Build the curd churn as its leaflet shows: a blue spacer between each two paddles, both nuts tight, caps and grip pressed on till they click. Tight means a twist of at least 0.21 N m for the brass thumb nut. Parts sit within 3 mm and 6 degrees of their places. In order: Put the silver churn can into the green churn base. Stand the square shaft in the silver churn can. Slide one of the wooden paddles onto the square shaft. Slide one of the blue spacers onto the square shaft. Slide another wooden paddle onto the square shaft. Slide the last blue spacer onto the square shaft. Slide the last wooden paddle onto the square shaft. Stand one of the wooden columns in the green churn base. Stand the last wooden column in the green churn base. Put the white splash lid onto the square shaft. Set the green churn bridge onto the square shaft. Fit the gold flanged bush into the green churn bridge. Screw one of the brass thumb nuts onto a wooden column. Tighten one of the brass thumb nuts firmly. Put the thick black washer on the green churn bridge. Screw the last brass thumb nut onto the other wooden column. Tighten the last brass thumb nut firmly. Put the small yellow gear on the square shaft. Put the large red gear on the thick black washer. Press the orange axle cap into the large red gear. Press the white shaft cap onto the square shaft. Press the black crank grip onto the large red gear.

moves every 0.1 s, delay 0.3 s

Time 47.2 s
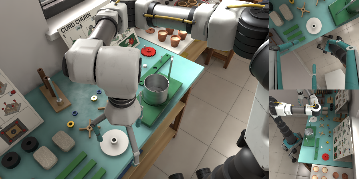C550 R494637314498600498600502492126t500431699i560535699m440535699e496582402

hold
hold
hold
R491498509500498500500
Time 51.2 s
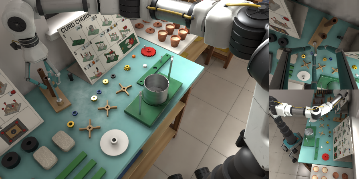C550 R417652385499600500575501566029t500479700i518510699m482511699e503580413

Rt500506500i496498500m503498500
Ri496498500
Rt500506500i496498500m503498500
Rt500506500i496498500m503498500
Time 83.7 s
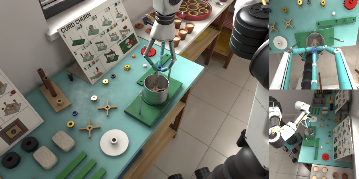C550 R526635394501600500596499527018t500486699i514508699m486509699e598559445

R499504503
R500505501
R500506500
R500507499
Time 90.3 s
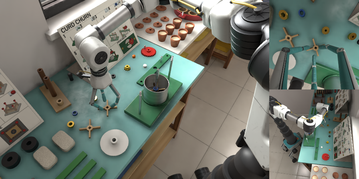C550 R470679379501600500564499577038t500474699i522513699m478512700e532578437

hold
R501499499
R501500499
R502504499500500501500
R503509500
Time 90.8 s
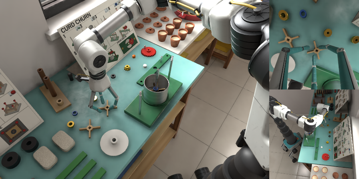C550 R469681379500600500563500577038t500474699i522513699m478512700e530579436

R503512500
R503512500
R502508500
R501504499
hold
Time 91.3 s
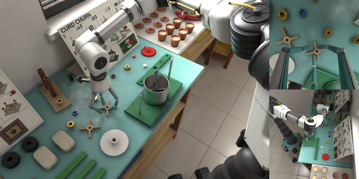C550 R469683379500600500563500577038t500474699i522513699m478512700e531580436

Rt500502500i498499500m503498500
Rt500504500i496498500m504497500
Rt500504500i496498500m504497500
Rt500504500i496498500m504498500
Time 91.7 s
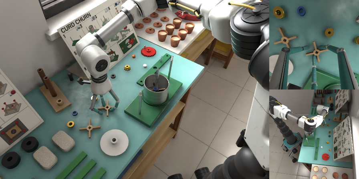C550 R469686379500600500563500577037t500475699i522512699m479512699e530581436

Rt500504500i496498500m504498500
Rt500504500i500500501m504498500
Rt500504500i500501500m500501500
Rt500504501m500501500
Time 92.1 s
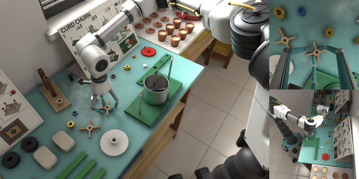C550 R470686379500600500563500577028t500480699i518510699m482510700e530581435

Rt500504501
Rt500505500
Rt500507500
Rt500506500
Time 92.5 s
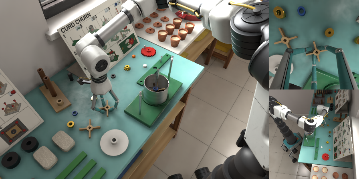C550 R469686379500600500563500577025t500485700i518511700m482510700e530581435

Rt500506500
Rt500502499i498499499m502499499
Rt500505498i493495498m508495498
Rt500506497i490494497m510494497
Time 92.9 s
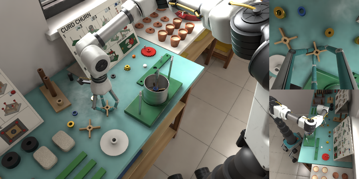C550 R469686379500600500563500577021t500493700i519511700m482511700e530581435

hold
R502497499i491497497
R507487500
R513475501
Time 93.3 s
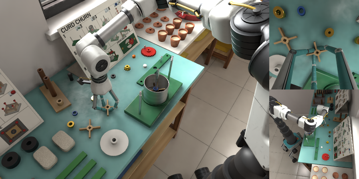C550 R469686379500600500563500577015t500497698i517509699m483509699e530581436

R525460503i491498498
R537451505500499500500m510497497
R546446506
R551445507500498500500
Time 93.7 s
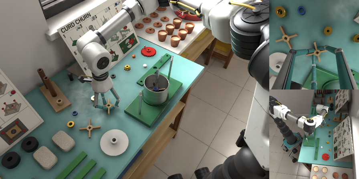C550 R473680379499600500563500577015t500497698i517509699m483508699e534578438

R552444507500498500500
R552444507t500503499i490497497m510497497e554479516
R552443507500498499500m510498497e557483513
R551443506500498499500t500502499
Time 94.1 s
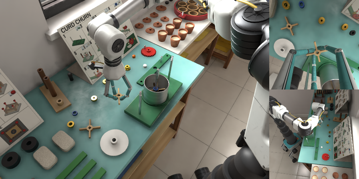C550 R485665381499600500562501578015t500497698i517509699m483509699e544572442

R551445506500498499500
R551450506500498499500
R547462506500498499500
R540475505t500502500
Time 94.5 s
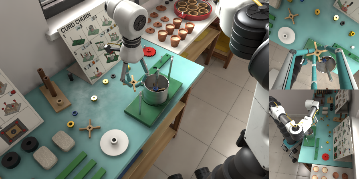C550 R503645384498600500560501580015t500497698i517509699m484509699e566565447

R527487503
hold
hold
hold
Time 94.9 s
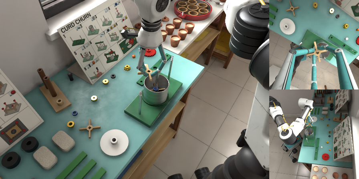C550 R516636386498600500559501581015t500497699i517509699m484509699e581562447

hold
R501498499
R502499500
R504499502501500499500
R505499503t500501499
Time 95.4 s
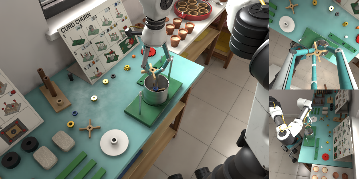C550 R518635386499600500559501581015t500497699i517509699m484509699e582562447

R506499504
R506499504501500500500
R506499504t500501500
R506500504501500500500i489498497
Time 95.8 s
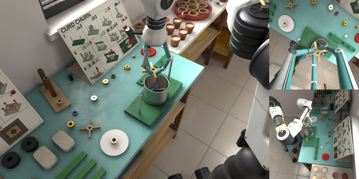C550 R518635387500600501559500581015t500496698i517509699m484509699e583561447

R506500504
R506500504501500500500m510498497
R506499504
R506499504501500500500
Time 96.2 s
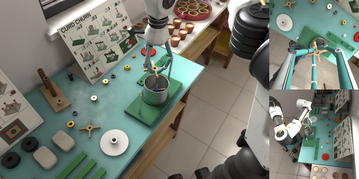C550 R520635389500600501559499581015t500496699i517509699m484509699e586561447

R506499504
R506500504501500499500e512501499
R506500504
R506501504
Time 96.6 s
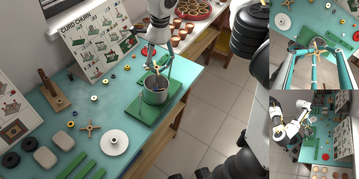C550 R522636391500600502559498581015t500496699i517509699m484509699e590560446

R505502503
R504503502501500500500
R502505500
R501506499
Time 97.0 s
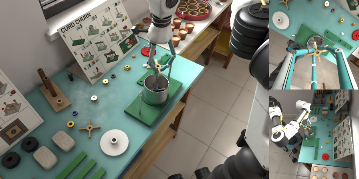C550 R524636393501600503559497581015t500496699i517509699m484509699e592560446

R500506499
R500506499
R501506499m511498497
hold
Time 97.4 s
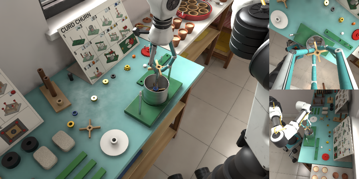C550 R524638393501600503559497581015t500496699i517509699m484509699e593560446

hold
R500500499
hold
hold
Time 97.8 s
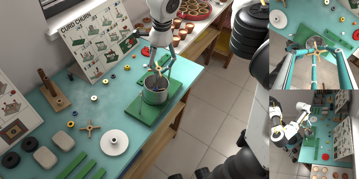C550 R524640393501600503559497581015t500496699i517509699m484509699e593560446

R501511499500499500500
R501523499500497500500
R501535499500496500500e498501501
R501541499500496500500e496502502
R501544499e492503502
R501545499500500500500
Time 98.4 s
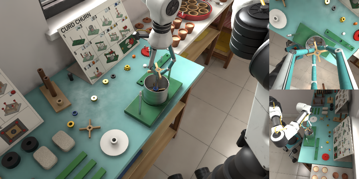C550 R524643393501600504558497581015t500496699i517509699m484509699e592559446

R501540499
R501532500500502501500
R501520500
hold
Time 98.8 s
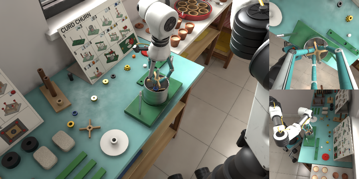C550 R524658393501600503556497583015t500496699i517509699m484509699e587561447

R501503498500501500500
hold
hold
hold
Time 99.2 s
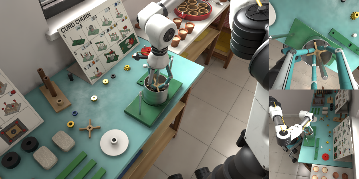C550 R524665394500600503557497582015t500496699i517509699m484509699e585561447

Ri492498498m508499498
Rt500501500i497499499m503500499
Rt500499500i501500500m499500500
Rt500498500i501501500m499501500
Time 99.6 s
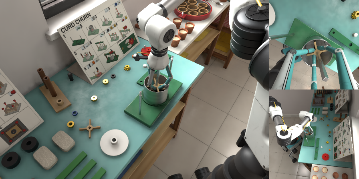C550 R525665393501600503558497582015t500496699i517509699m484509699e585561447

Rt500497500i501501500m499501500
Rt500497500i502502500m498501500
Rt500493500i505503500m495503500
Rt500486500i505503500m495503500
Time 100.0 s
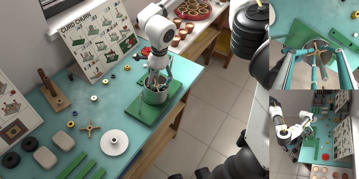C550 R525665393501600503558497582019t500495699i519510699m482510699e585561447

Rt500488501i502502500m497502500
Ri499500500m501500500
R500496499i497499500m503499500
R500485499t500498500i497498500m504498500
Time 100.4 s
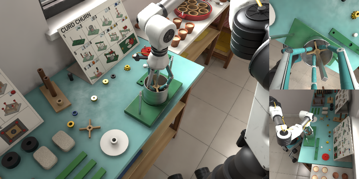C550 R525665393501600503558497582035t500482699i524513699m477513699e585561447

R500469499t500498500i497498500e517498498
R500451498t500499500e524498498
R501438499e524499496
R501435498e521498497
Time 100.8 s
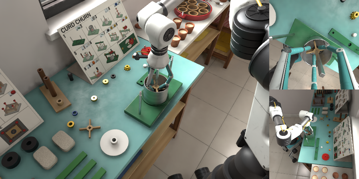C550 R524662393501600503558497582032t500478699i520511699m481511699e587560447

R500440498e513501498
R494452497e500501500
R484466495500501500500e485503503
R467484492500502500500e461504505
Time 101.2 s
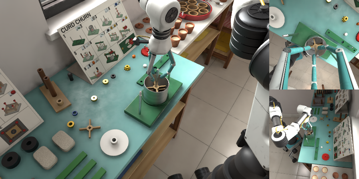C550 R524643393500600503558497582031t500478699i519511699m481511699e593560446

R452499489500504500500e442508505
R441513486500504499500
R435523485499504500500t500499500i501501500m499501500
R435530484499504500500
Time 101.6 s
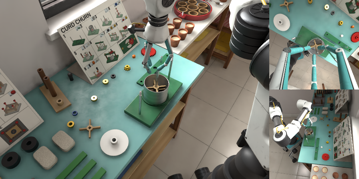C550 R516635392500600503559497581031t500478699i519511699m481511699e583562447

R435533484500504501500
R436535485500504501500
R436535485500504502500
R437536485500505501500
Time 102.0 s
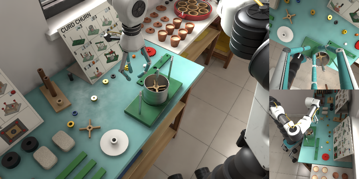C550 R498642388501600502562498578033t500477700i520512699m480512699e565565447

R437535485500505502500
R437535485500504501500e447517476
R436535485500504502500t500499500i501501500m499501500e450517474
R436535485500504502500
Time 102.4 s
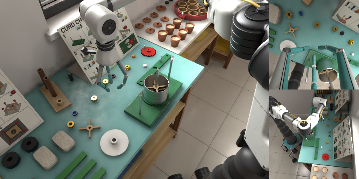C550 R477654384502600502566498575034t500477700i520512699m480512699e544571442

R437536486500504502500
R439536486499504501500
R442536487499504501500
R453534489
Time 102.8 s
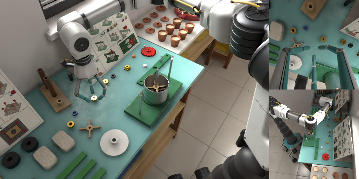C550 R454667379501600501570498571036t500476700i521512699m479512699e523578431

R466530492500503502500
R481520495
hold
R498503499
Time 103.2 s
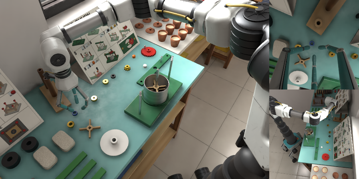C550 R438678375502600500573499569036t500476700i521512699m479513699e511585421

hold
hold
hold
hold
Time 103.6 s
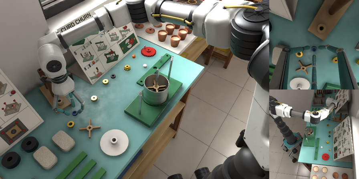C550 R435682375500600500573499568036t500476700i521513699m479513699e509586419

hold
R502498499
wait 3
R502506499
R502513498t500503500i498498500m502498500
R503514498t500505500i496497500m504497500
Rt500505500
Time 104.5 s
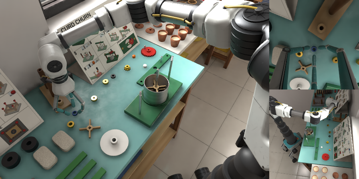C550 R435682375500600500573500568036t500476700i521513699m479513699e509586419

Rt500505500i496498500m504498500
Rt500505500i496498500m504498500
Rt500505500i496498500m504498500
Rt500505500i496498500m504498500
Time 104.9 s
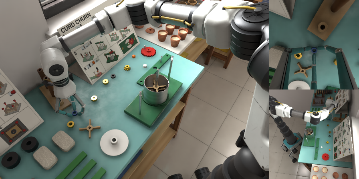C550 R436686374500600500573500568025t500482700i517509699m483509699e509588419

R501499500t500503499i496498499m503498499
Rt500506497i491494496m509495496
Rt500510496i485491494m514492494
Rt500511496
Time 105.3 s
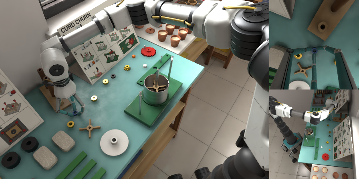C550 R436686374500600500573500568020t500485700i515509700m486509700e509588419

hold
Rt500510497i486492495
hold
hold
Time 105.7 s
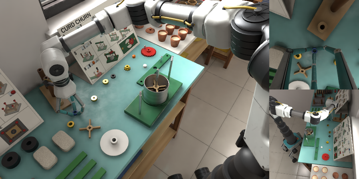C550 R436686375500600500573500568018t500486699i514508699m487508699e509588419

R506490500
R513481501
R528471504
R543467507
R555466510
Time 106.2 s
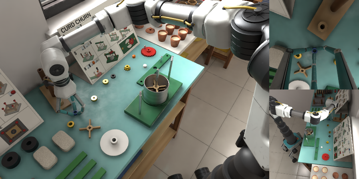C550 R436685375500600500573500568018t500486699i514508699m487508699e509588419

R561467511
R564468511
R565468510
R566468511
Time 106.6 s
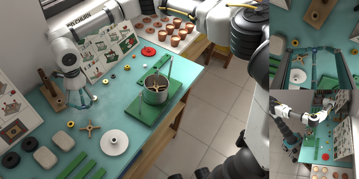C550 R451674378499600501573500568018t500486699i514508699m487508699e521581430

R566467511
R565466511t500509497i485491494m513494495
R564465510
R563464510
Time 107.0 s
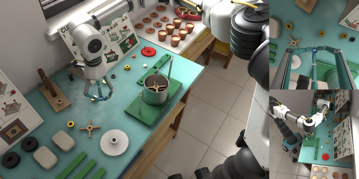C550 R472664381499600501573500568018t500486699i514508699m487508699e537574440

R563463510
R562462510e564481512
R562462510
R560462509
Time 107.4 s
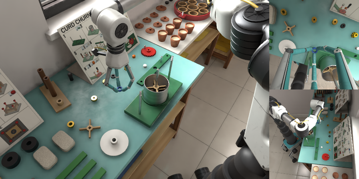C550 R491653385499600501573500568018t500486699i514508699m487508699e555567446

R558464509
R549468507
R539474506
R525483503
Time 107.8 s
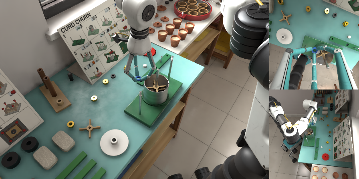C550 R510641388499600500573500568018t500486699i514508699m487508699e576562448

hold
hold
hold
R501499499500500499500
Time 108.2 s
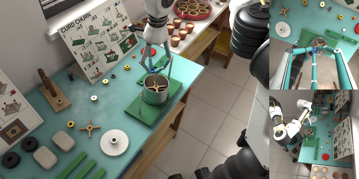C550 R520635390499600500573500568018t500486699i514508699m487508699e587559447

hold
hold
R502499500m513495496
R503499502
